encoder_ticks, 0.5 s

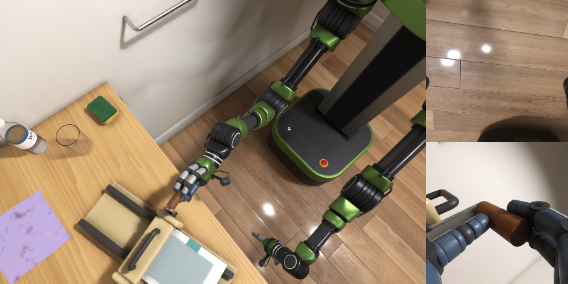R joints -7 45 84 20 -47 -7, 873 -82 973, 81 21 55, -48 -30 82, 16, tips 0 -15 143, 12 18 145, -12 19 145. L joints 8 48 28 43 -82 76, 717 227 405, 4 -4 -100, 4 -100 4, 126, tips 0 75 145, 12 -74 147, -12 -74 147. Torso joints 223. Camera 879 58 1648, -22 -28 -93, -77 64 0
1970,2555,3008,2271,1516,1965,16,0,-15,143,12,18,145,-12,19,145,2135,2598,2369,2534,1117,2908,126,0,75,145,12,-74,147,-12,-74,147,223

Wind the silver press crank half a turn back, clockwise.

1970,2556,3004,2269,1523,1965,20,0,-17,143,12,19,145,-12,20,145,2135,2600,2365,2534,1119,2907,126,0,75,145,12,-74,147,-12,-74,147,223
